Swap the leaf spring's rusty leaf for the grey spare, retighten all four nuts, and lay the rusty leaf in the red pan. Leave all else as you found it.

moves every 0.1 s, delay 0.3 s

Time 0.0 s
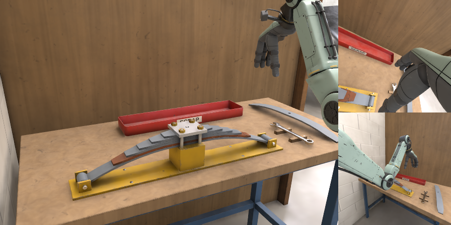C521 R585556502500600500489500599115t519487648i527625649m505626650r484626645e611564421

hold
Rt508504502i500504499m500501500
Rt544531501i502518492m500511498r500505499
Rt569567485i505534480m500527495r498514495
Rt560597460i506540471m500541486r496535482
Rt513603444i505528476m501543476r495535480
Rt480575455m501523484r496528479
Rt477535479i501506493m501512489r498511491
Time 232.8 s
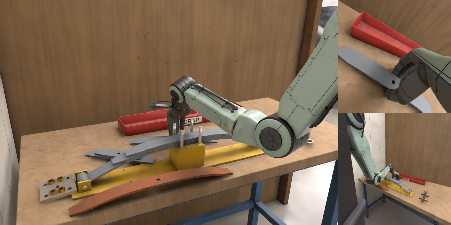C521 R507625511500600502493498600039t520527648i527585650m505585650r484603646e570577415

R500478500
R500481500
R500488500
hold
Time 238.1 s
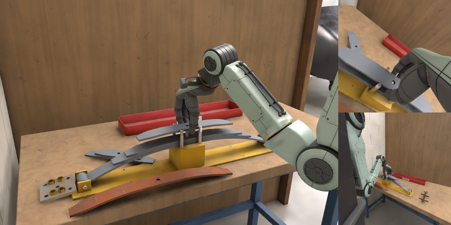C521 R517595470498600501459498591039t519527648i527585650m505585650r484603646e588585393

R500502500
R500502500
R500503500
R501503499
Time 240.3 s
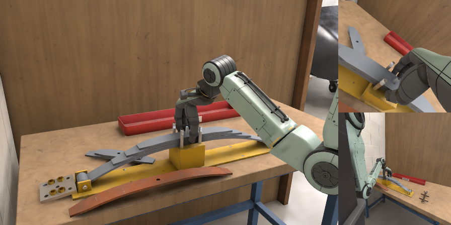C521 R517602470498600501459498591044t519524649i527587650m504587650r484604646e590585391

Rt500491500i500509500m501509500r500510500
Rr500506499
Rr500501499
hold
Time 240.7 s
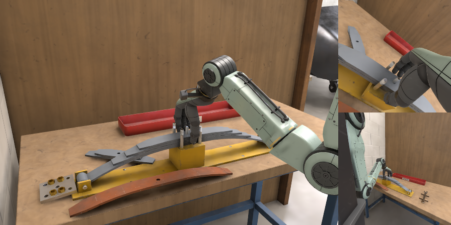C521 R517602470498600501459498591065t519514649i527598650m505598650r483616646e590585391

Rr500498500
Rr500498500
R500498500r500497500
R500491500r500497500
R499482500r500497500
R499472500r500497500
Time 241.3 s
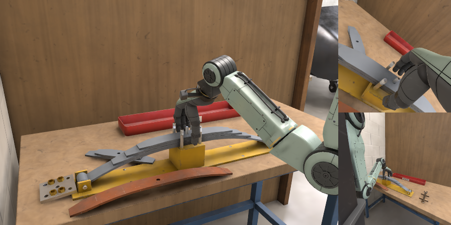C521 R517602470498600501459498591074t519510649i527602650m506602650r483618645e590585391

R500466500r500497500
R500470500r500497500
R500479500r500497500
R500490500r500497500
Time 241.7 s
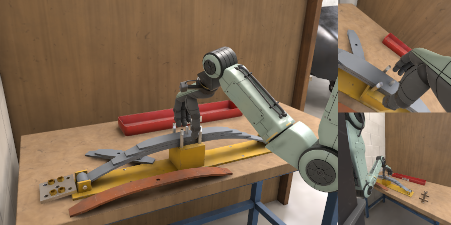C521 R517592469498600502459498591074t519509649i527602650m506602650r484614645e586584395

R500497500r500497500
Rr500497500
Rr500497500
Rr500497500
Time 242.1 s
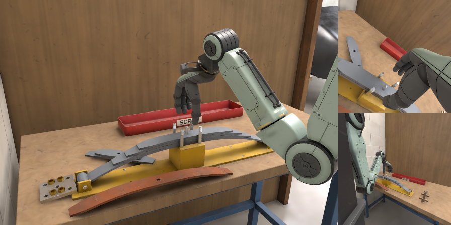C521 R517585469498600502459498591074t519509649i527602650m506602650r484610645e583583398

Rr500497500
hold
R500501500r500497500
hold
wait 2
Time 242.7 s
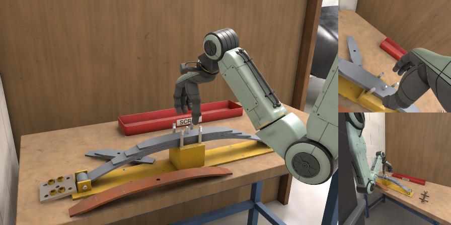C521 R517585469498600501459498591074t519510649i527602650m506602650r484605645e583583398

Rt500499500i501502500m500501500
Rt500495501i501507501m500504500r500492499
Rt500487501i502515501m501512501r500472489
Rt501483500i503515500m502518500r502451463
Rt500483498i503514498m502518499r503455447
Rt500490498m502512499r503477450
hold
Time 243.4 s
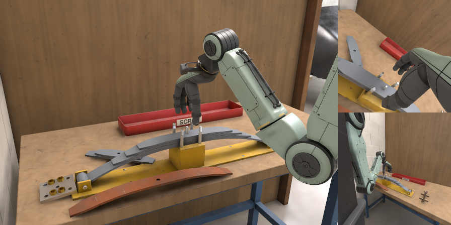C521 R517585469498600501459498591093t519500650i528614651m506610651r484583638e583583398

hold
Ri500501500r500500496
R499495501t500504501i500495501m500497500r500500498
R498486501t500508501i500491501m500493500
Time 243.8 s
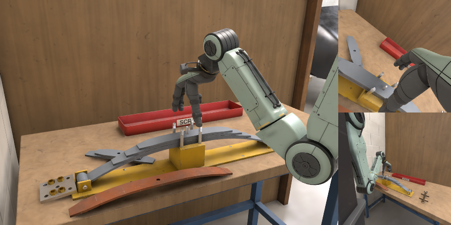C521 R517585469498600501459498591115t519487648i531625649m508626650r487548582e583583398

R491483501500503500500t500510501i500489500m500490500
R479486503500507500500t500510500i500493499m500489500
R466495505500512499500t500510500i500494499m500489500
R456504506500516499500t500511500i500492500m500489500
